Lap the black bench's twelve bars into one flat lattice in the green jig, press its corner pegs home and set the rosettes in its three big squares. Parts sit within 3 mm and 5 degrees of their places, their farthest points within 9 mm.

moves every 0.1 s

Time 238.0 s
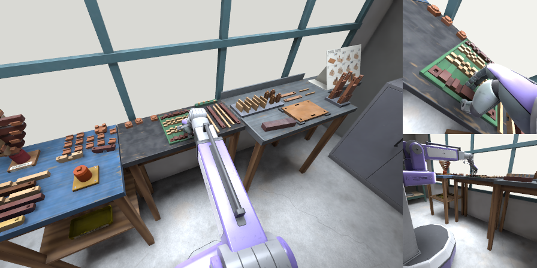C543 R481660424499600501458499591032t515524622i524571623m506571622r491531578l482531569e502612375

R502478501500502500500
R509477509500509500500
R517481517500518500500t500502500i500499500m500499500
R522490523499524500500t500503499
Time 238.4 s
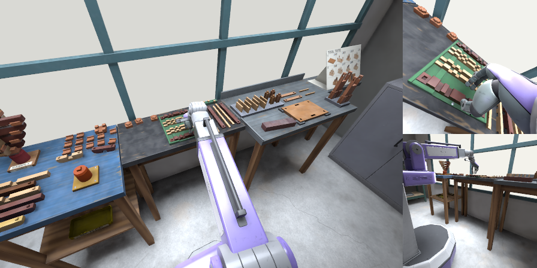C543 R484652428499600501470499595031t515524622i524571623m506571622r491532579l482532570e502605378

R525496526500528500500t501510497i500496499m500496499r500499497l501500498
R526499527500529500500t501500500i500501500m500501500r500500499l500500501
R526499527500529500500t501505500i500498500m500498500r500499498l501500500
R526499527500529500500t501509498i499496500m500496499r500499496l501500497
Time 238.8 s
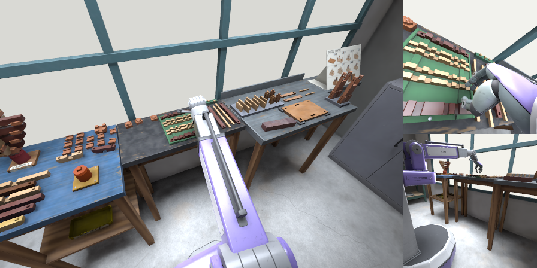C543 R494651438499600500509500600026t516529621i524569623m506569622r491531578l482532570e501604386

R526500527500529499500t499497501i500501500m500500501r500500501l500501501
R526500527500529499500i500502500r500500501
R526500527500529499500l500501502
R526500527500529499500l500500501
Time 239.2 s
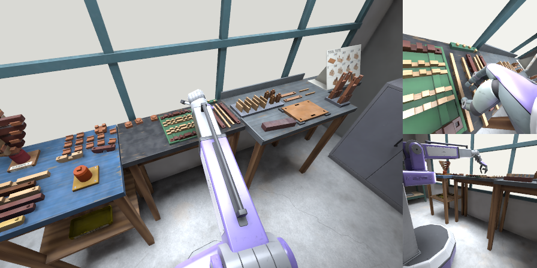C543 R504651449499600500548501588027t515527622i523569623m506569623r491531578l482533570e500604399

R526500527500529499500l500500501
R526500527500529499500
R526500527500528500500
R525500526500527500500
